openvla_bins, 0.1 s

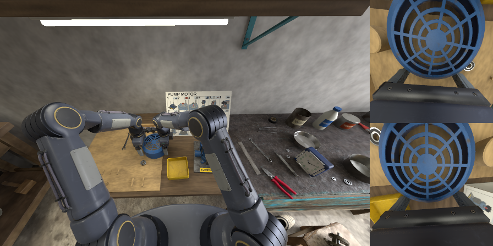R -113 139 797, 1 68 73, -3 -73 68, 104. L -258 143 795, 0 69 72, 3 72 -69, 104. Base. Camera 1576, 0 -69 -73

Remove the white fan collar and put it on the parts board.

128 121 120 128 128 128 241 128 121 120 128 128 128 241 128 128 128
